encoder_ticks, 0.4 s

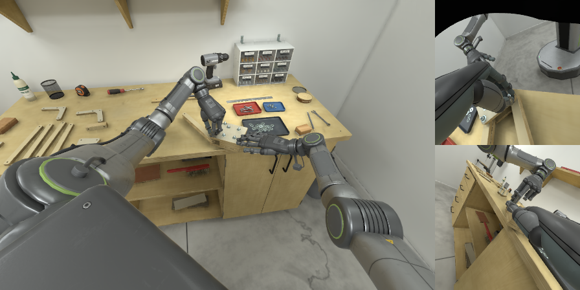R joints 63 -14 23 63 -67 -87, 682 244 910, -3 39 -92, -10 92 39, 27, tips 66 123 89, 30 164 123, 5 172 131, -20 166 123, -47 145 104. L joints 40 42 63 77 -112 -91, 643 468 977, 0 -1 -100, 14 99 -1, 0, tips 19 -47 147, 28 -64 149, 7 -65 148, -12 -51 66, -26 -49 61. Torso joints 812. Camera 123 53 1544, 58 42 -70, 59 -81 0
2770,1888,2310,2760,1286,1059,27,66,123,89,30,164,123,5,172,131,-20,166,123,-47,145,104,2501,2529,2765,2920,770,1014,0,19,-47,147,28,-64,149,7,-65,148,-12,-51,66,-26,-49,61,812

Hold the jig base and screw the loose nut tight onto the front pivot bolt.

2779,1885,2294,2746,1291,1065,12,66,123,89,30,165,122,5,163,138,-19,166,123,-47,145,104,2487,2536,2790,2931,800,1072,3,19,-45,147,28,-66,149,7,-66,148,-13,-51,67,-25,-48,62,812
